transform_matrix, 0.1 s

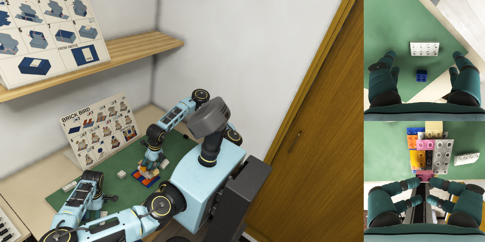R 338 -45 121, 0 0 -100, 0 -100 0, 14, tips 19 -14 110, 19 16 109, -19 12 107, -19 -11 107. L 360 270 60, -1 0 -100, -62 78 0, 109, tips 19 62 131, 19 -63 132, -19 -63 132, -19 64 132. Base. Camera -180 582 1027, 43 -68 -59, -78 -61 14
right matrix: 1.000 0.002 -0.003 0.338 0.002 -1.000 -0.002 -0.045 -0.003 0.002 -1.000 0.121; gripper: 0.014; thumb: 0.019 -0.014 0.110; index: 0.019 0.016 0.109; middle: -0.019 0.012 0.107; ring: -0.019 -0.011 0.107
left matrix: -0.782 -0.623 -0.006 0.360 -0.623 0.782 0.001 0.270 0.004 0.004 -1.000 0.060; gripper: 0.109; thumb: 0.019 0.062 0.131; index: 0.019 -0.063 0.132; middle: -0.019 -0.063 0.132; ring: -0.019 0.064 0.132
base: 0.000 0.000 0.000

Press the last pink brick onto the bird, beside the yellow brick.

right matrix: 1.000 0.002 -0.009 0.339 0.002 -1.000 -0.014 -0.043 -0.009 0.014 -1.000 0.115; gripper: 0.000; thumb: 0.019 -0.011 0.108; index: 0.019 0.011 0.106; ring: -0.019 -0.012 0.107
left matrix: -0.782 -0.623 -0.006 0.360 -0.623 0.782 0.001 0.270 0.004 0.005 -1.000 0.060; gripper: 0.088; thumb: 0.019 0.051 0.131; index: 0.019 -0.052 0.132; middle: -0.019 -0.052 0.132; ring: -0.019 0.053 0.132
